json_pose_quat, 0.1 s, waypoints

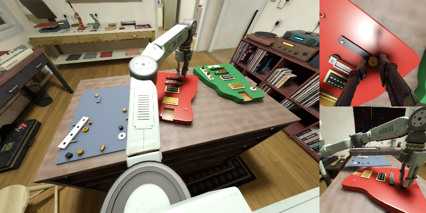R 803 -304 90, -4 -1 -100, 17 -99 0, 30. Base. Head -14 48. Camera 233 -19 465, 65 -16 -74, -24 -97 0
{"arm": {"position": [0.803, -0.304, 0.090], "rotation": [0.003, 0.996, 0.084, -0.020], "gripper": 0.030}, "base": [0.000, 0.000, 0.000], "head": [-0.243, 0.838]}

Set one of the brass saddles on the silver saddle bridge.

{"arm": {"position": [0.801, -0.293, 0.095], "rotation": [0.001, 0.998, 0.055, -0.020], "gripper": 0.029}, "head": [-0.229, 0.838]}
